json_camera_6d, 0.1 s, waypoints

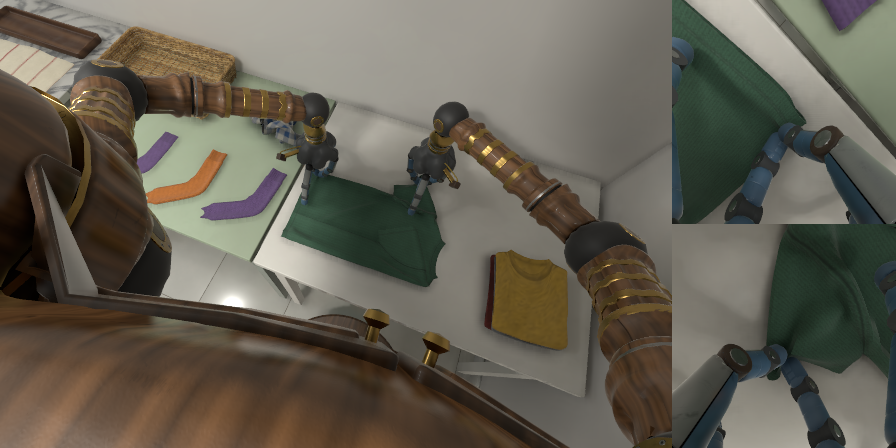R 277 -139 1019, 0 40 92, -93 -34 15, 0, tips 0 -10 179, 116 0 177, 1 9 179, -124 0 174. L -57 -172 1048, 0 40 92, -93 -34 15, 0, tips 0 6 179, 116 0 177, 0 -7 180, -124 0 174. Base. Camera 916, 0 -41 -91
{"right": {"position": [0.277, -0.139, 1.019], "rotation": [-0.366, 0.852, -0.374, -0.931, -0.336, 0.146], "gripper": 0.000, "thumb": [0.000, -0.010, 0.179], "index": [0.116, 0.000, 0.177], "middle": [0.001, 0.009, 0.179], "ring": [-0.124, 0.000, 0.174]}, "left": {"position": [-0.057, -0.172, 1.048], "rotation": [-0.371, 0.850, -0.374, -0.929, -0.340, 0.148], "gripper": 0.000, "thumb": [0.000, 0.006, 0.179], "index": [0.116, 0.000, 0.177], "middle": [0.000, -0.007, 0.180], "ring": [-0.124, 0.000, 0.174]}, "base": [0.000, 0.000, 0.000]}

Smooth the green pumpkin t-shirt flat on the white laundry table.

{"right": {"position": [0.273, -0.144, 1.000], "rotation": [-0.375, 0.844, -0.382, -0.927, -0.343, 0.151], "gripper": 0.000, "thumb": [0.000, 0.016, 0.162], "index": [0.115, 0.000, 0.177], "middle": [0.000, -0.027, 0.151], "ring": [-0.130, 0.000, 0.170]}, "left": {"position": [-0.057, -0.174, 1.040], "rotation": [-0.357, 0.854, -0.378, -0.934, -0.327, 0.142], "gripper": 0.000, "thumb": [0.000, -0.019, 0.162], "index": [0.116, 0.000, 0.177], "middle": [0.000, 0.029, 0.151], "ring": [-0.119, 0.000, 0.176]}, "base": [0.000, -0.001, 0.000]}
